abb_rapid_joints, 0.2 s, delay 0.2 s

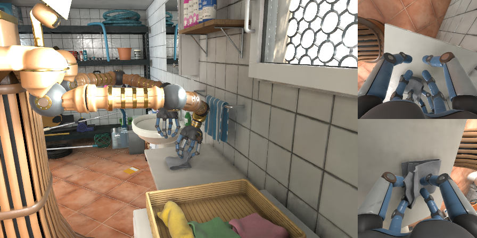R joints 11 90 -110 68 116 -84 -80, 679 27 51, -38 2 -93, -62 73 27, 29, tips 0 -26 176, 22 0 175, 0 23 175, -23 0 175. L joints 52 90 -97 110 88 -83 -64, 648 241 117, 0 0 -100, 53 85 0, 45, tips 0 32 179, 33 0 179, 0 -33 179, -33 0 178. Torso joints 278. Base. Camera 253 -1242 611, 29 92 -25, 95 -30 -1
T_ROB_R: MoveAbsJ [10.7,89.9,-109.6,68.2,116.2,-83.7,-80.2], vmax, fine, tool0;
T_ROB_R: g_MoveTo 29.3;
T_ROB_R: Set_thumb [0.0,-25.7,176.2];
T_ROB_R: Set_index [22.2,0.1,175.0];
T_ROB_R: Set_middle [-0.1,23.2,175.1];
T_ROB_R: Set_ring [-22.5,0.1,175.2];
T_ROB_L: MoveAbsJ [51.7,90.4,-97.1,109.8,87.7,-82.9,-63.8], vmax, fine, tool0;
T_ROB_L: g_MoveTo 44.9;
T_ROB_L: Set_thumb [0.0,32.0,178.6];
T_ROB_L: Set_index [32.5,0.1,179.2];
T_ROB_L: Set_middle [0.2,-32.5,178.7];
T_ROB_L: Set_ring [-32.6,-0.1,178.5];
Set_torso [277.9];
Set_base [0.0,0.0,0.0];

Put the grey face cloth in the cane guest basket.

T_ROB_R: MoveAbsJ [11.1,92.8,-110.7,70.6,114.4,-80.2,-78.7], vmax, fine, tool0;
T_ROB_R: g_MoveTo 34.5;
T_ROB_R: Set_thumb [0.0,-27.6,177.9];
T_ROB_R: Set_index [26.3,0.0,177.6];
T_ROB_R: Set_middle [-0.1,26.3,177.1];
T_ROB_R: Set_ring [-26.7,0.1,177.9];
T_ROB_L: g_MoveTo 44.8;
T_ROB_L: Set_thumb [0.0,32.7,179.1];
T_ROB_L: Set_index [32.4,0.2,179.2];
T_ROB_L: Set_middle [0.2,-32.9,178.6];
T_ROB_L: Set_ring [-33.0,-0.2,179.0];
Set_base [0.1,0.2,0.0];
